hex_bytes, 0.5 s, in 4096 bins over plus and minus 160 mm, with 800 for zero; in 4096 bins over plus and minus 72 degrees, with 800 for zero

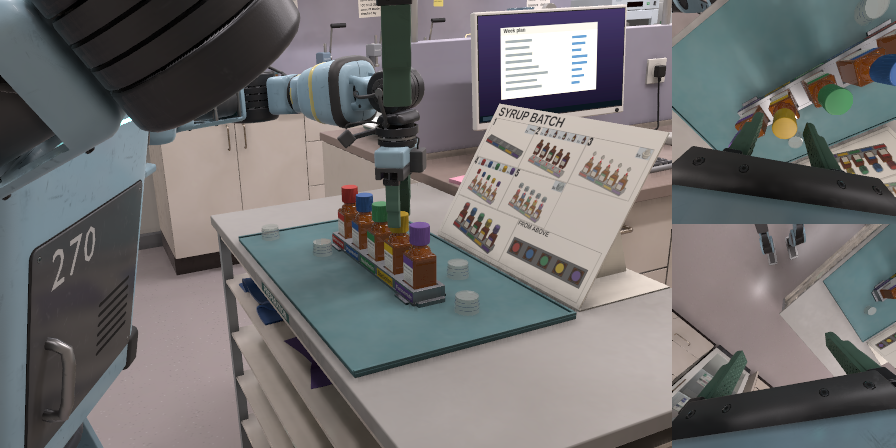R 49 57 554, 0 100 0, 9 0 100, 110. L 91 325 1034, 1 100 0, 34 0 94, 56. Base. Camera 457, -2 31 95, 100 5 0

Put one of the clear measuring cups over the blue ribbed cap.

800800800800800800000B759F85D48047FC6A07CD800800800
